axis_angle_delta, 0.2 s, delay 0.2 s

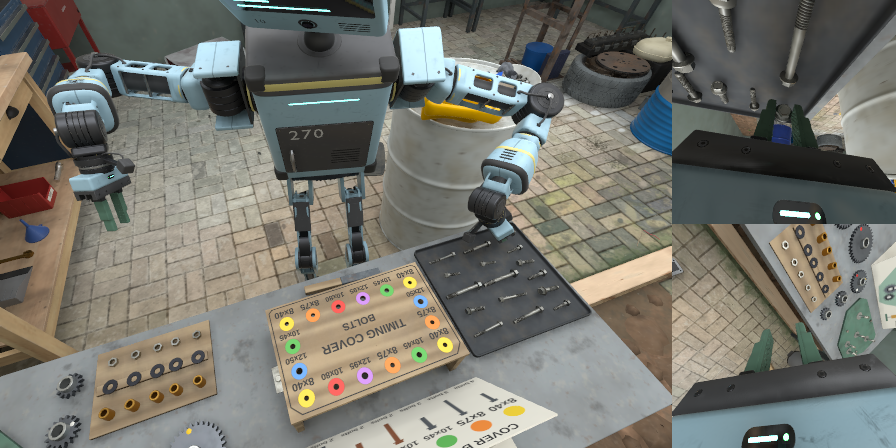R 344 -498 267, 43 0 -90, 89 -16 42, 33. L 319 495 41, -12 51 -85, -98 -21 1, 23. Base. Camera 886 -35 838, -64 5 -77, 10 99 -2

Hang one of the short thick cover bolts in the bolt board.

right position: 0.0 0.0 0.0
left position: 2.2 -3.7 8.1; rotation: -0.84 -0.43 0.33 8.5; gripper: 0.0
base: 0.0 0.0 0.0
